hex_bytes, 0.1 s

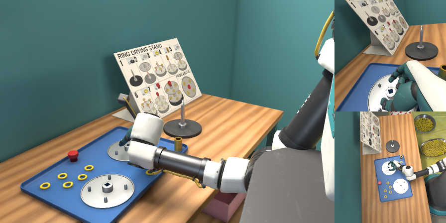R -128 454 835, -63 68 38, 51 0 86, 24, tips 15 20 124, 15 74 125, 6 43 74, -10 40 66, -21 39 60. Base. Camera 502, 0 39 92, 100 0 0

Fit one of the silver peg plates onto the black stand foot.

7C180C830800800800BEC800800800800800800800800800800800800800800800800800800
